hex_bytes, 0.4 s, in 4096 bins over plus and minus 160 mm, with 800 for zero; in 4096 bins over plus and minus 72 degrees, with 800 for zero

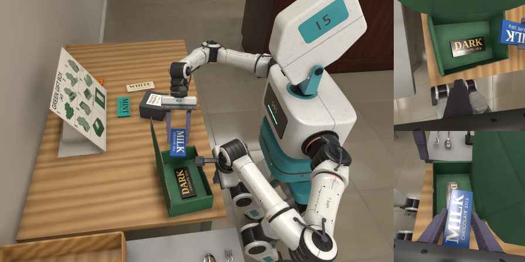R -37 878 823, 0 84 -54, -100 -2 -3, 58. L 105 888 648, -8 94 33, -22 -34 92, 0. Base. Camera 1018, 3 71 70, 100 -4 0

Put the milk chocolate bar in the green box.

B18695B1B8AB80B6D998D800800800800800800FFE800800800
